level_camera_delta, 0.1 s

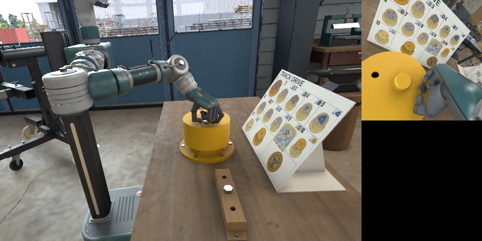R 72 324 693, -2 100 0, 95 2 -30, 17, tips 17 24 106, 17 69 108, 6 43 74, -10 40 66, -22 39 59. Base. Camera 453, -2 40 92, 100 6 0

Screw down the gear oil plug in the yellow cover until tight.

R502500500502452500501t500499500i500500500m500500500r500500500l500500500 B500500500
